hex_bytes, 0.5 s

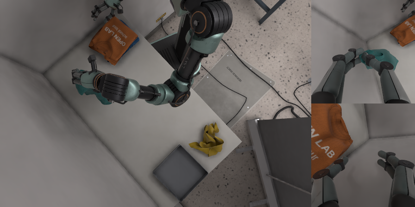R -294 1128 580, -70 49 -52, -45 -87 -21, 70, tips 0 -45 145, 12 43 146, -12 43 146. L -276 795 194, -68 65 34, 74 59 33, 0, tips 0 4 145, 12 -7 148, -12 -7 145. Base. Camera 1322, 0 99 10, 100 0 0

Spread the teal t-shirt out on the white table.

800800800800800800705800800800800800800800800800800803806800800800FFF800800800800800800800800800800800800
